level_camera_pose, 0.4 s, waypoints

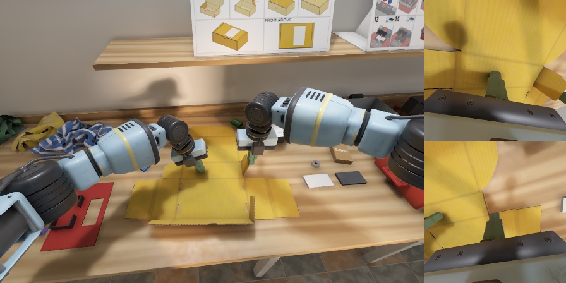R 131 495 399, 1 100 -1, 100 -1 1, 0. L -39 555 410, 36 93 3, 93 -36 4, 0. Base. Head 0 46. Camera 570, 0 71 70, 100 0 0
R533624350501600499600499501000 L490639352536593503593464504000 B500500500 E500500

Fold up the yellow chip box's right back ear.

R524624350501600500600499501000 L490643351534594501594466505000
